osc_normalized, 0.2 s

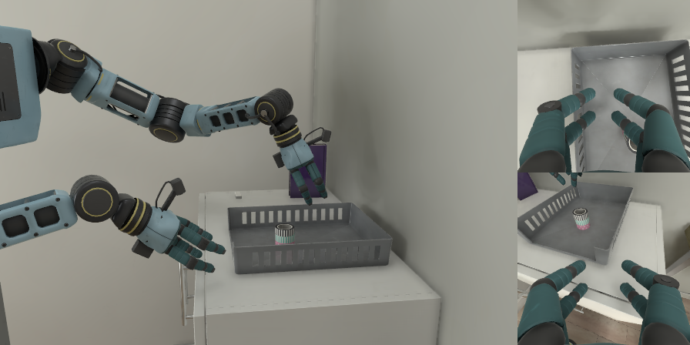R 505 162 58, 49 66 -57, 80 -60 0, 48, tips 19 -32 131, 19 32 131, -19 32 131, -19 -32 131. L 606 455 103, 37 22 -90, 49 -87 0, 23, tips 19 21 130, 19 -19 130, -19 -19 129, -19 19 130. Camera 912 -420 376, -44 86 -24, 89 46 0

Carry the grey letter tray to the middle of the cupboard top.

[0.000, 0.000, 0.000, 0.000, 0.000, 0.000, 0.14, 0.000, 0.000, 0.000, 0.000, 0.000, 0.000, 0.000, 0.000, 0.000, 0.000, 0.000, 0.000, 0.050, 0.230, -0.009, 0.005, -0.019, 0.053, 0.83, 0.000, -0.009, 0.000, 0.000, 0.008, -0.003, 0.000, 0.009, -0.003, 0.000, -0.011, -0.003]
